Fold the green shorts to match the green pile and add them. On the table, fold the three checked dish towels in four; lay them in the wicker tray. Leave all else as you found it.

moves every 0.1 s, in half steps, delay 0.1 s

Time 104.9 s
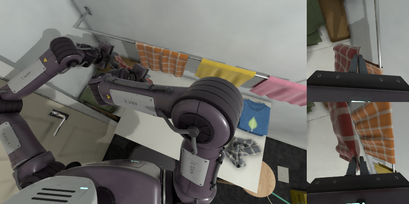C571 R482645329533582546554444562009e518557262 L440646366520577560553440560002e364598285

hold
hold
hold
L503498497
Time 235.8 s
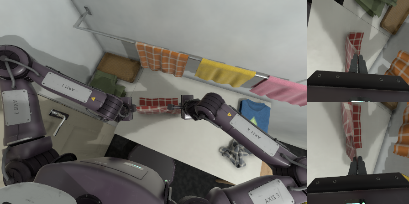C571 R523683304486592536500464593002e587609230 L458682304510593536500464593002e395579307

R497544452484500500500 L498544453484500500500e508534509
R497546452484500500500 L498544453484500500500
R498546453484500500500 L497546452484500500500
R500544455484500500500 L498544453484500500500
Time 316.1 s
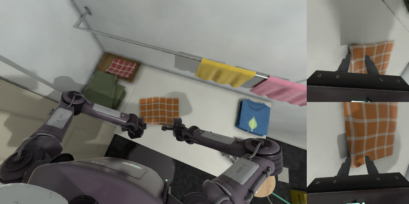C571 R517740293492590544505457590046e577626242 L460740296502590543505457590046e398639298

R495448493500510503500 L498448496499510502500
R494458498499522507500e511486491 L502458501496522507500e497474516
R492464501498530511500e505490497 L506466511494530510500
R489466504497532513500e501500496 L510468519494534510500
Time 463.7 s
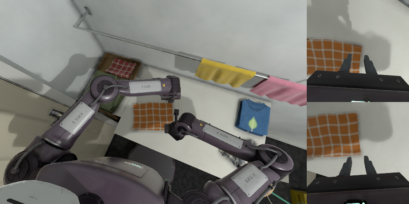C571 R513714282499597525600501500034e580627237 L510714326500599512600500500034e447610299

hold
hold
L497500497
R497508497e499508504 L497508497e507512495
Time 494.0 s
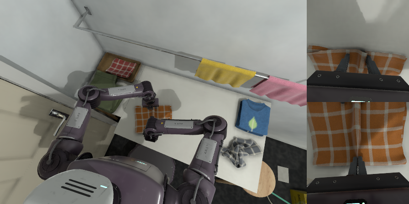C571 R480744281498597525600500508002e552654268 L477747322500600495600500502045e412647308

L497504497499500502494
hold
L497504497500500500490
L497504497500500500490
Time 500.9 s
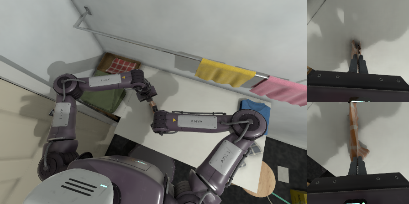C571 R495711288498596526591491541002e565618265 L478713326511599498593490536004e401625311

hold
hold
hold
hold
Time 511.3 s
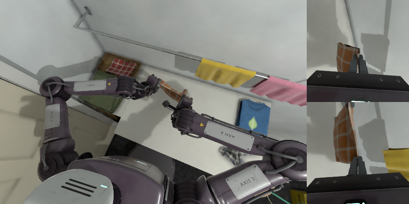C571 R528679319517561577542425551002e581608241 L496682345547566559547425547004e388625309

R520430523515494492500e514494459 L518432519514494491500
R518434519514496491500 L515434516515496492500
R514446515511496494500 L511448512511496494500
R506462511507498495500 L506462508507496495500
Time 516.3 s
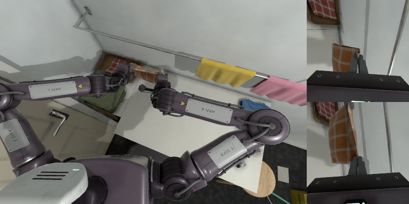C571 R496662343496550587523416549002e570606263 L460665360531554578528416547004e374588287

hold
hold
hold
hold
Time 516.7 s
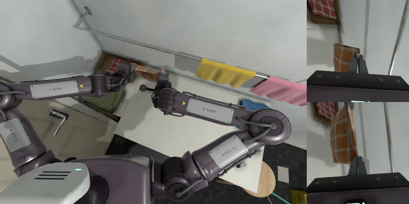C571 R497662343496550587523416549002e570606263 L460665360531554578528416547004e375588288

hold
hold
hold
hold
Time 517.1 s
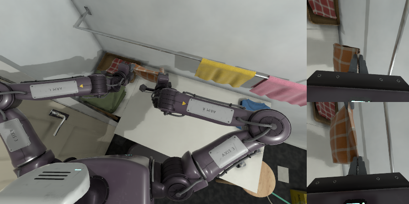C571 R497662343496550587523416549002e570606263 L460665360531554578528416547004e375588288

hold
hold
hold
R497500497 L497502497
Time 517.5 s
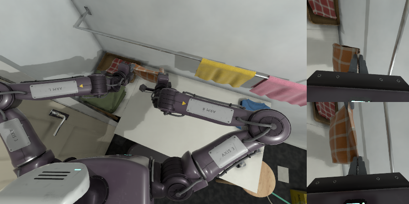C571 R497662343496550587523416549002e570606263 L460665360531554578528416547004e375588288

R497508497e497512503 L497510497e500514503
R497522497e499524502 L497520497e502526501
R498532499e499536502 L498532499e502538501
R498542499e500544503 L498542499e502546504
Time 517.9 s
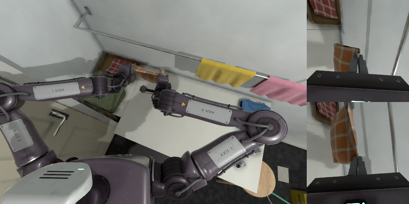C571 R497666343496550587523416549002e570609263 L460669360531554578528416547004e375591288

R498548496e500546503 L497548497e502548507
R497542497e500542503 L497542497e502544504
R497538497e499540502 L498538496e502542501
R498540496e499542502 L498540496e502544501
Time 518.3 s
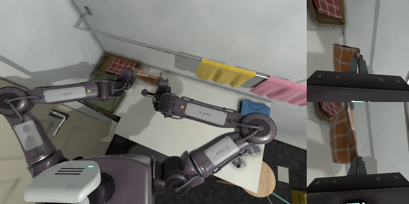C571 R497676343496550587523416549002e570618263 L460679360531554578528416547004e375600288

R498540496e499542502 L498540499e502546501
R497540497e497542503 L498540499e502546501
R497542497e499544504 L498542499e500546503
R497536497e499542502 L497536497e500542503
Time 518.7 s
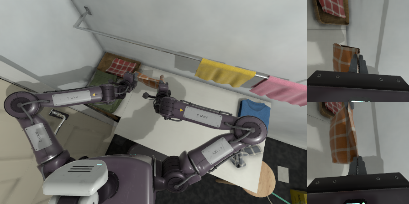C571 R497685343496550587523416549002e570627263 L460689360531554578528416547004e375610288

R498536499e499540502 L497536497e502540501
R498538496e499540502 L498538496e502542501
R498536496e499540502 L500538497e502544501
R498538499e499542502 L498538499e500544503
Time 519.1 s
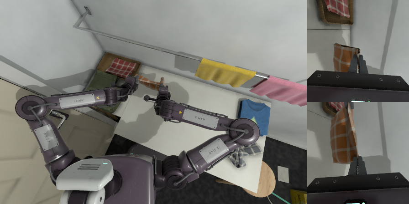C571 R497694343496550587523416549002e570637263 L460697360531554578528416547004e375619288

R498536499e497540503 L498534499e500542500
R497526497e497536500 L497526497e500538497
R497514497 L497514497e500524497
hold
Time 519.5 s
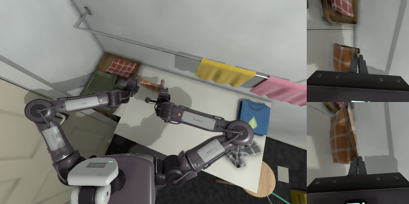C571 R497702343496550587523416549002e570645263 L460705360531554578528416547004e375627288

hold
hold
hold
hold
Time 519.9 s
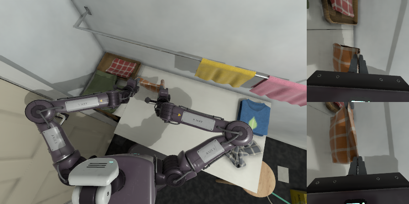C571 R497702343496550587523416549002e570646263 L460705360531554578528416547004e375628287

hold
hold
hold
hold
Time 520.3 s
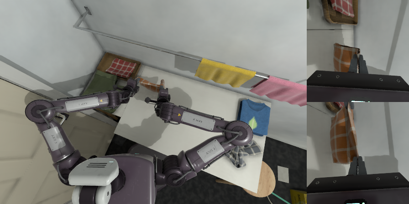C571 R497702343496550587523416549002e570646263 L460705360531554578528416547004e375628287

hold
hold
hold
hold
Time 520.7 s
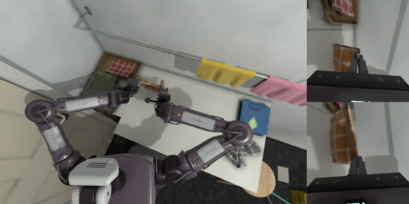C571 R497702343496550587523416549002e570646263 L460705360531554578528416547004e375628287

hold
hold
hold
hold
hold
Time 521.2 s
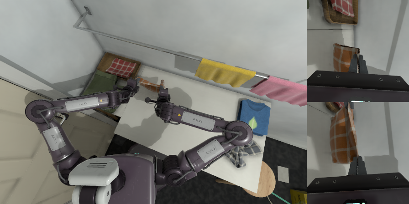C571 R497702343496550587523416549002e570646263 L460705360531554578528416547004e375628287

hold
R482496505 L483496507
R466494515500498500500 L467494516500498500500
R452494525500498500500 L452494525
R445492529502498501500 L442494529500498500500
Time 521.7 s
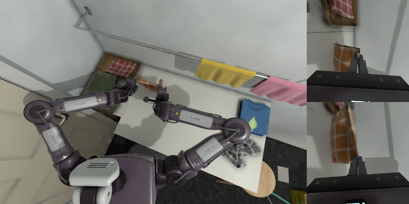C571 R493701345496550586523416550002e567644267 L457704362531554578528416547004e372628287

R443492532502496501500e451482547 L443492532502498501500e456520493
R445492532e452484543 L445492532502498501500e457526494
R447494533502496501500e453490539 L445494532e461526493
R447496533502496501500 L447494533501496498500e463530494
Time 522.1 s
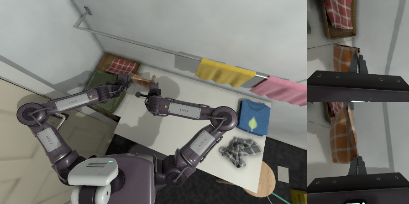C571 R481700353494550587522416550002e556640277 L445703370529554579528416547004e362632285

R448494535502496501500 L447496533502496501500e469530496
R450494536 L450496533e478516494
R453496536502496501500 L451496535500498500500
R454496534 L451494535500496500500
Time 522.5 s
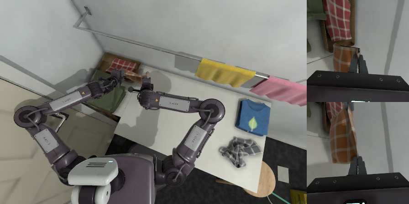C571 R470700362491549587522416550002e546639285 L433703378527554579528417548004e355636283

R453496536502496501500 L454496534502496501500e482528500
R454496537 L454498534e483530501
R456496538 L453500536e489520501
R457498537503498500500 L454496537503498500500
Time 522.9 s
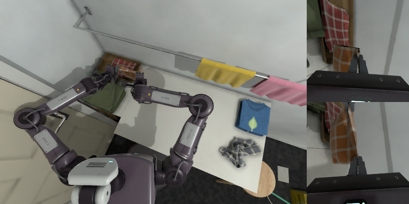C571 R459699370489548587521416550002e537640290 L422702386525554580527417548004e351641281

R460498540 L459496538504498498500
R463498542504498498500 L462498541504498498500
R466498545504498498500 L465498546504500498500
R469500547506500500500e453510515 L468500549504500498500
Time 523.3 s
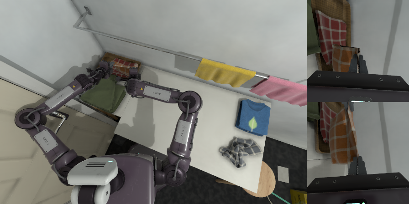C571 R450699380488547587520415548002e527642295 L413702395525552581526415547004e349643282

R471500552506500500500e448512513 L470498553504500498500e513532522
R471500552504500498500e448516513 L472500553504500498500e517534523
R472502553504500498500e450520512 L472502553505500497500e526526525
R478502553504500498500e448522511 L475500553507500498500
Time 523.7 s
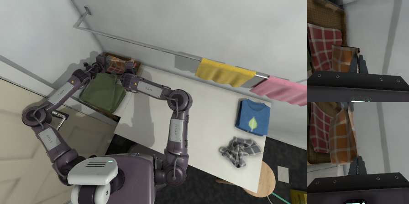C571 R443700392489545589519413546002e517644297 L405703408526550583525414544004e352649285

R483502541504500498500 L482502542
R489498528 L489498528503498500500
R498498511 L495496512
hold
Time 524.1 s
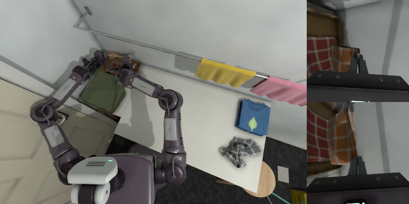C571 R438701402489543590518412544002e508648299 L401704418526547584524412542004e356652289

hold
hold
R501498498
hold
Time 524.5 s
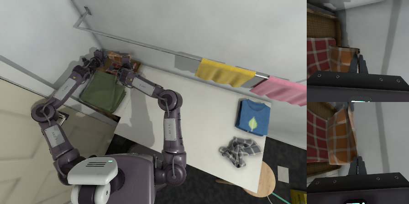C571 R438700402489542590519412544002e508648299 L401703418526547584524412542004e357652289

L503498497
hold
hold
hold
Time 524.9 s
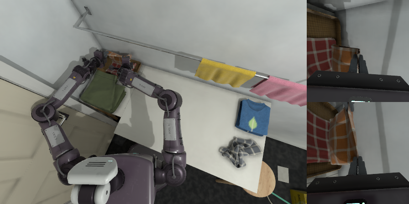C571 R438700402489542590518412544002e507648299 L401704418526547584524412542004e357652289

L503498497
hold
hold
L503496497
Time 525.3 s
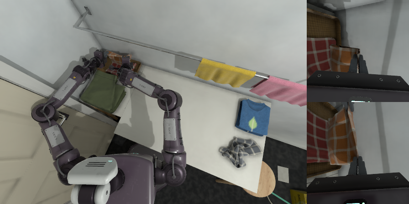C571 R438700402489542590518412544002e508648299 L401704418526547584524412542004e357652290

hold
hold
hold
hold
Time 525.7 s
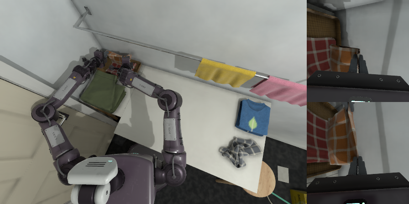C571 R438700402489542590518412544002e508648299 L401703418526547584524412542004e357652290

hold
hold
hold
hold
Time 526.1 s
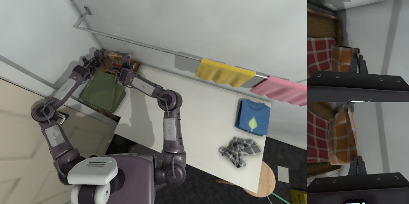C571 R438700402489542590518412544002e508648299 L401703418526547584524412542004e357652290

hold
hold
hold
hold
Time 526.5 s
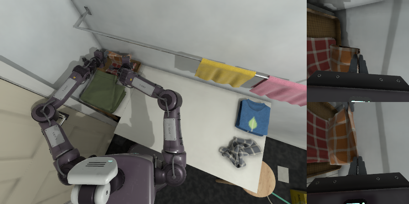C571 R438700402489542590518412544002e507648299 L401703418526547584524412542004e357652290

hold
hold
R502498515 L502498515
R502500537503500500500 L502500537
R502508549 L502508549501500498500
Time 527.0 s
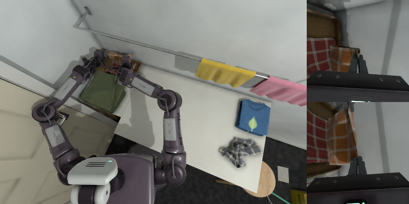C571 R438700404489542590518412544002e507649299 L401703420526547584524412542004e358653291

R502514549503498500500 L502512549
R501516535 L501516535503500500500
R501520520 L501518520
R502530504495500503500 L499530504495500503500
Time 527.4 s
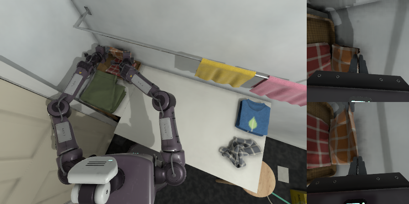C571 R438704415489541590518411543002e500655300 L401707431527547584523412541004e369659297

R501540493485500505500 L497540492486500507500
R497540482481500507500 L496540480482498508500
R492534472479500508500e486508498 L494534471479498508500
R488528463478500510500e490504499 L486526461478500510500
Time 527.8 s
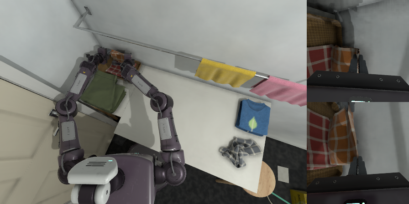C571 R437712415487549586521416550002e498659300 L400715431524554580527417548004e375663299

R487524457479500508500 L484522454478500510500
R490524460479502508500 L484522457479500508500
R489524464478500510500 L488522463478500510500
R489524467478500510500 L491524465478500510500
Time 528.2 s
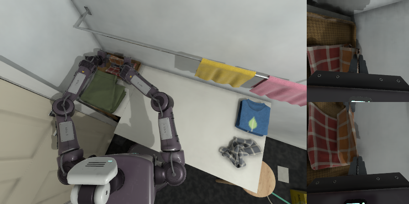C571 R434718407484561578527427563002e499659301 L396721423520568570532427561003e373659298

R492522469479500508500 L492522467478500510500
R491524465479500508500 L489524464476500509500
R489528464478500510500 L488526463479500508500
R489532464476500509500 L487534460479500508500
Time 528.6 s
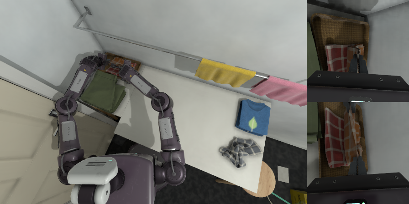C571 R431724400479571567531440574002e499661301 L394727416515580558537441572003e378658299

R488534463478500507500 L487538460478500510500
R488536465479500508500 L488536463478498510500
R492534469481500510500 L491534465479498508500
R497526476483500507500 L495524472483500507500
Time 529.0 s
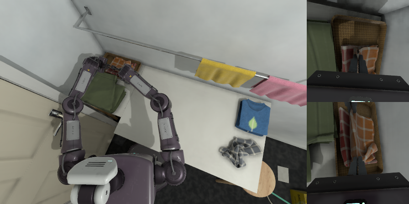C571 R428732393474580554535456582002e497664301 L391735409509589544540456580003e384661301

R499516483488500505500 L497514479489500506500
R499506489 L498506485
R501500493 L501500487499500502500
hold
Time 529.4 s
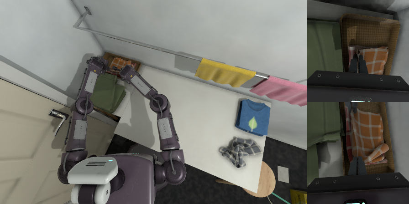C571 R427736390471583547537465586002e496666301 L390739406506593536542465584003e392667302

hold
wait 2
R504498495 L501498490
R507498495
hold
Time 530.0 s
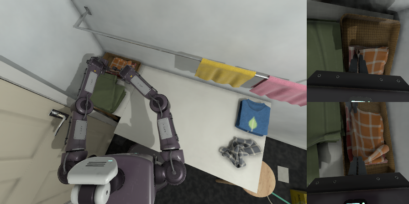C571 R427736390471583547537465586002e496666301 L390739406505593536542465584003e392667301

hold
R504498495
hold
R504498495500500500514 L501498490500500500514
R504498495500500500511 L501498490500500500510
hold
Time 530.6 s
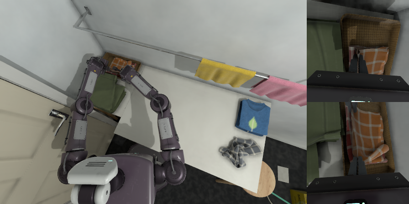C571 R427736390471583547537465586002e496666301 L389739406506593536542465584003e392667301

hold
hold
hold
hold
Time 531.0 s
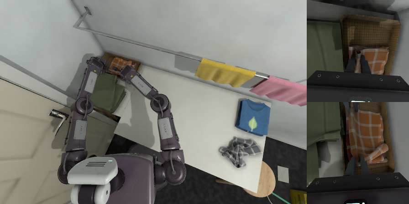C571 R427736390471583547537465586013e497666301 L389739406506593535542466584013e392667301

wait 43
R503498497500500500513 L502496491500500500513
hold
hold
hold
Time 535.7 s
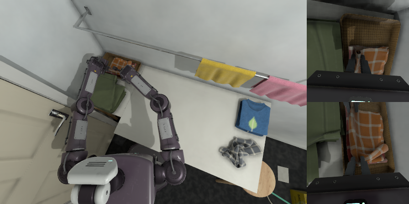C571 R427736390471584547537465586021e496666301 L390739406506593535542466584013e392667302

hold
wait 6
R504496495 L501496490
R506490490 L499488486
R510480485 L499478483
